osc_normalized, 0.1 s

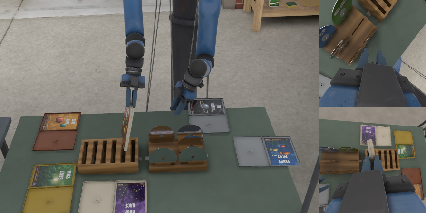R 686 123 285, 63 21 -75, 57 -78 25, 13. L 527 252 187, 30 -32 -90, -54 -83 11, 27. Base. Camera 1757 843 1303, -68 -37 -63, -46 89 -2

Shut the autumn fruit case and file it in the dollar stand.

[0.060, 0.022, -0.002, 0.030, 0.104, -0.042, 1.00, 0.000, 0.000, 0.000, 0.000, 0.000, 0.000, 0.43, 0.000, 0.000, 0.000]
